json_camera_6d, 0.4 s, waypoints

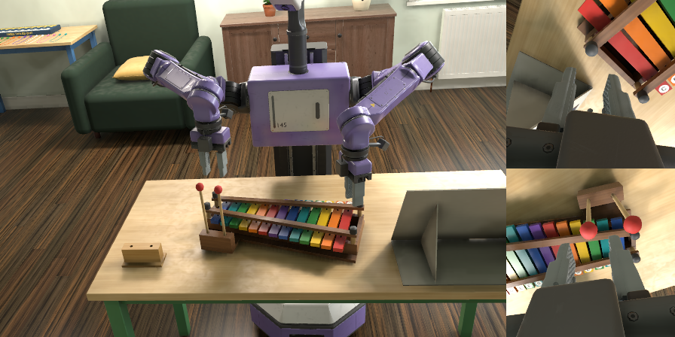R -104 5 1342, 8 87 48, -94 -10 33, 38. L 267 76 1309, 8 88 47, -26 -44 86, 32. Base. Camera 913, -8 -87 -48
{"right": {"position": [-0.104, 0.005, 1.342], "rotation": [-0.333, 0.477, -0.814, -0.940, -0.097, 0.327], "gripper": 0.038}, "left": {"position": [0.267, 0.076, 1.309], "rotation": [-0.962, 0.194, -0.194, -0.262, -0.438, 0.860], "gripper": 0.032}, "base": [0.000, 0.000, 0.000]}

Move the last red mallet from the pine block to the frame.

{"right": {"position": [-0.133, -0.050, 1.354], "rotation": [-0.646, 0.417, -0.640, -0.759, -0.255, 0.600], "gripper": 0.038}, "left": {"position": [0.267, 0.075, 1.309], "rotation": [-0.962, 0.194, -0.194, -0.262, -0.438, 0.860], "gripper": 0.032}, "base": [0.000, 0.000, 0.000]}
